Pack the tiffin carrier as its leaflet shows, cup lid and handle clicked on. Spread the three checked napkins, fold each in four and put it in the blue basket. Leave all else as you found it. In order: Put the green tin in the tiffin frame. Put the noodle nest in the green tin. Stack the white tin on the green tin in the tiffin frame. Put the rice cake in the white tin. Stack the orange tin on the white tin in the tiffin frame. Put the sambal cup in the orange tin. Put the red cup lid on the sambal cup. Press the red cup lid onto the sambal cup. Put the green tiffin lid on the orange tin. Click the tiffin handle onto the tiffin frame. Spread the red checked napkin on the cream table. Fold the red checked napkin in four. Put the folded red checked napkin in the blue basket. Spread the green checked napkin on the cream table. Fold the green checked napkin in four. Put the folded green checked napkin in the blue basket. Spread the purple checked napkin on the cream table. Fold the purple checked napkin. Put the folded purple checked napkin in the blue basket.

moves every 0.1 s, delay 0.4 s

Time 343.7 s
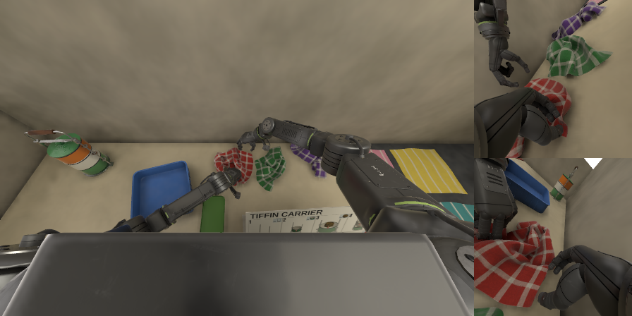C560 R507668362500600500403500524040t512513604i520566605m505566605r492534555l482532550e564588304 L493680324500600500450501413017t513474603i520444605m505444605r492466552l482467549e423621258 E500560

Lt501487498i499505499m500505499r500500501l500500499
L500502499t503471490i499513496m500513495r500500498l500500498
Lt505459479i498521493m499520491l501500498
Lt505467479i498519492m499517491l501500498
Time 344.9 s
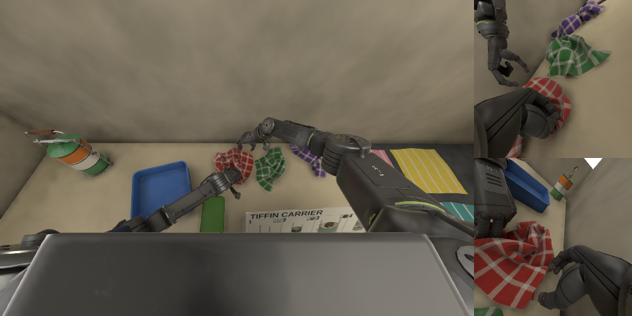C560 R507668362500600500403500524040t512513604i520566605m505566605r492534555l482532550e564588304 L493681323500600500450500413000t514454597i519454603m504454602r492466551l483467546e423621258 E500560

L500502499t501487493i497510496m500509495r499499500l500499500
Lt504475481i496517491m499515490r500499500
Li496518491m499516490l500499500
Lr500499499l500499499
Lt504475481
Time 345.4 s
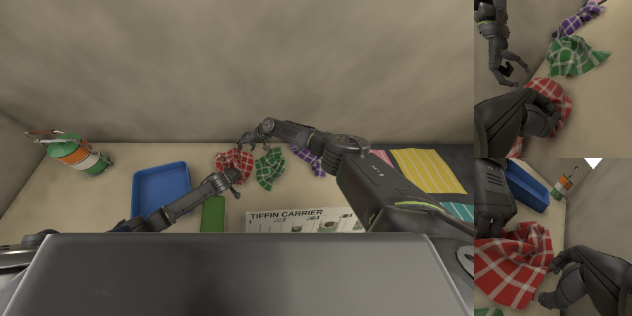C560 R507668362500600500403500524040t512513604i520566605m505566605r492534555l482532550e564588304 L493680324501600500450501413000t515455599i520454604m505455603r491465548l482466543e423621258 E500560

hold
Lt504474480i496518491m499517490
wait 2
Li496519490m499517489
L500499499
L499498499
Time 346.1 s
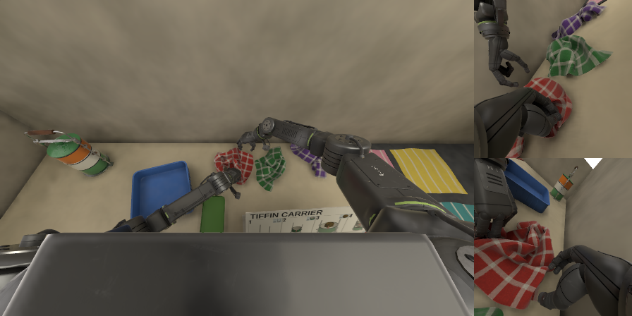C560 R507668362500600500403500524040t512513604i520566605m505566605r492534555l482532550e564588304 L493680323501600500450501413000t514454599i520455604m504455603r491464547l482465543e422621258 E500560

L499495499
L499490499500500501500
L499485498
L498483497
L496483496
L495484495
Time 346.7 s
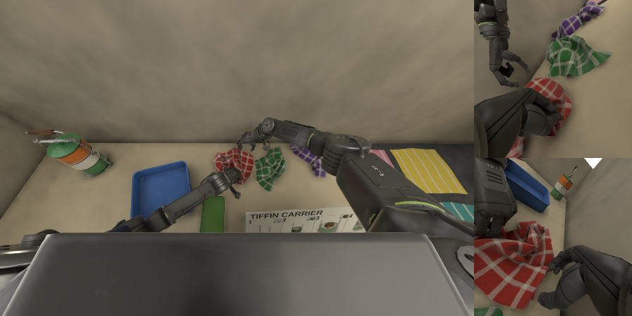C560 R507668362500600500403500524040t512513604i520566605m505566605r492534555l482532550e564588303 L493679323500600500450500413000t514454599i520455604m504455603r491464547l482465543e422621258 E500560

L494484494
L494484494
L495484494
L496487495
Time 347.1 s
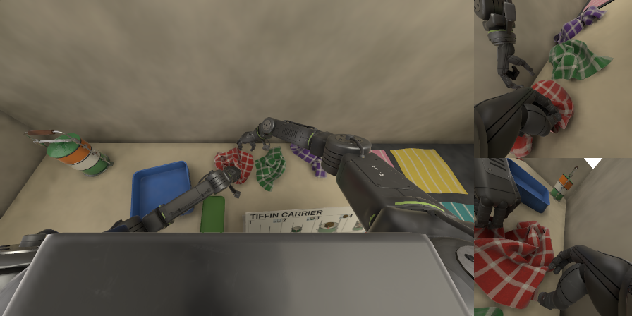C560 R507668362500600500403500524040t512513604i520566605m505566605r492534555l482532550e564588304 L492674322500600500450500413000t514454599i520455604m504455603r491464547l482465543e420621258 E500560

L497491496
L498495498
hold
hold
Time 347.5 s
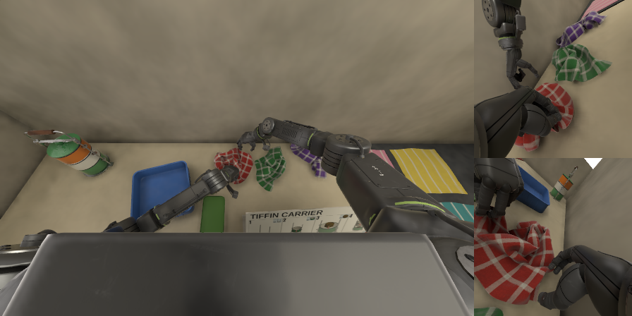C560 R507668362500600500403500524040t512513604i520566605m505566605r492534555l482532550e564588304 L490669321499600500450500413000t514454599i520455604m504455603r491464547l482465543e417620257 E500560

L500499499
hold
hold
L498499497
L496498495
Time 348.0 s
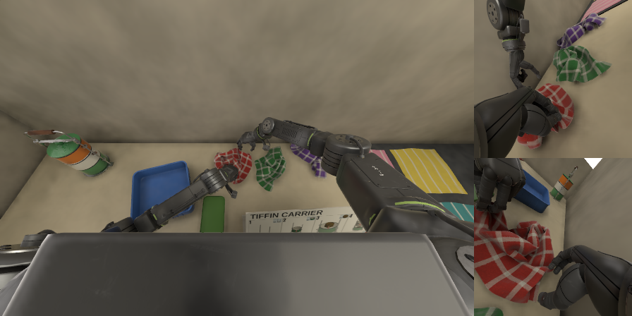C560 R507668362500600500403500524040t512513604i520566605m505566605r492534555l482532550e564588304 L490667320499600500450500413000t514454599i520455604m504455603r491464547l482465543e416620256 E500560

L492496492500501500500
L489495490
L487495488500502500500
L487495487500502500500
L486495487500502500500
L486495486500502500500
